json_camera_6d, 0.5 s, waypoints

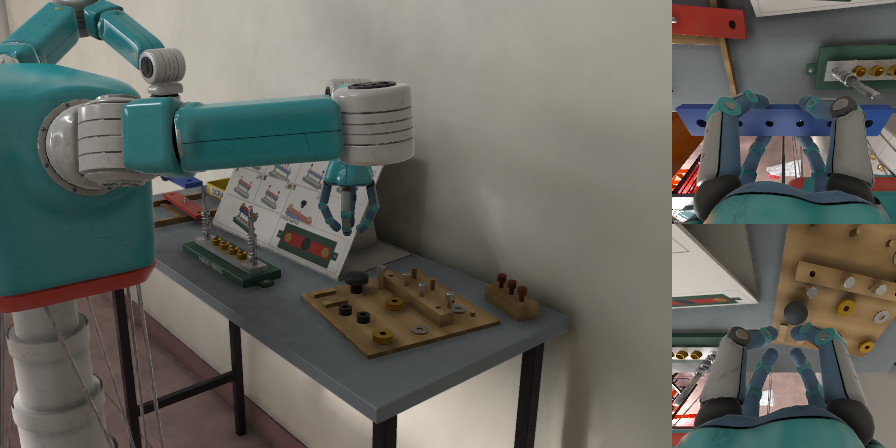R 22 1 1181, 0 95 33, -13 32 -94, 25, tips 0 -19 123, 19 0 123, 0 19 123, -19 0 123. L -340 -108 1428, 0 95 32, 99 5 -14, 48, tips 0 31 122, 31 0 122, 0 -31 122, -31 0 122. Base. Camera 506, -1 -95 -32
{"right": {"position": [0.022, 0.001, 1.181], "rotation": [0.991, 0.043, -0.123, -0.130, 0.322, -0.938], "gripper": 0.025, "thumb": [0.000, -0.019, 0.123], "index": [0.019, 0.000, 0.123], "middle": [0.000, 0.019, 0.123], "ring": [-0.019, 0.000, 0.123]}, "left": {"position": [-0.340, -0.108, 1.428], "rotation": [0.148, -0.319, 0.936, 0.989, 0.047, -0.140], "gripper": 0.048, "thumb": [0.000, 0.031, 0.122], "index": [0.031, 0.000, 0.122], "middle": [0.000, -0.031, 0.122], "ring": [-0.031, 0.000, 0.122]}, "base": [0.000, 0.000, 0.000]}

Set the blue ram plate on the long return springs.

{"right": {"position": [0.117, 0.045, 1.157], "rotation": [0.991, 0.035, -0.126, -0.130, 0.329, -0.935], "gripper": 0.024, "thumb": [0.000, -0.018, 0.123], "index": [0.019, 0.000, 0.124], "middle": [0.000, 0.020, 0.123], "ring": [-0.019, 0.000, 0.123]}, "left": {"position": [-0.246, -0.124, 1.322], "rotation": [0.130, -0.321, 0.938, 0.992, 0.037, -0.124], "gripper": 0.033, "thumb": [0.000, 0.009, 0.113], "index": [0.000, 0.000, 0.107], "middle": [0.000, 0.000, 0.107], "ring": [0.000, 0.000, 0.107]}, "base": [0.000, 0.000, 0.000]}
